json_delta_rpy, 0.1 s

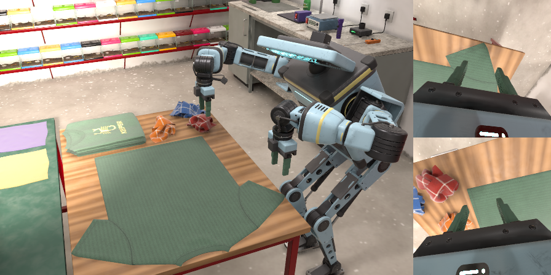R 554 -201 950, 1 0 -100, 0 100 0, 63. L 456 267 925, -1 0 -100, 0 100 0, 63. Base. Camera 1084 1213 1693, -31 -81 -50, -93 36 -2

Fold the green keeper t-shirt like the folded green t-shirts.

{"right": {"position": {"x": 1.4, "y": -5.9, "z": -11.9}, "rotation": {"roll": -0.1, "pitch": -0.2, "yaw": -0.2}, "grip": 0.53}, "left": {"position": {"x": -0.1, "y": -4.0, "z": -12.4}, "grip": 0.53}}
